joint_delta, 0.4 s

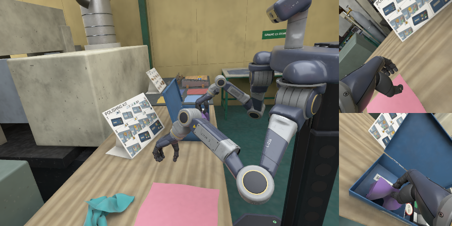R joints 94 35 -70 125 42 -92 3, 389 -335 140, 0 0 -100, 100 0 0, 0, tips 13 37 124, 21 50 126, 8 52 126, -13 48 122, -28 49 109. L joints 46 54 -72 102 39 -79 27, 525 147 126, 0 0 -100, -96 27 1, 43, tips 15 -18 124, 21 -76 125, 4 -76 125, -12 -76 121, -28 -77 109. Torso joints 597. Base. Camera 363 849 603, 18 -92 -35, -98 -17 -8

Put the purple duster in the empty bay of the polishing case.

R462508491455478538511500t506539479i497478489m497488493r500499500l500500500 L500501501501501499500501t500501500i500500500m500500500r500500500l500500500 T499 B500500500
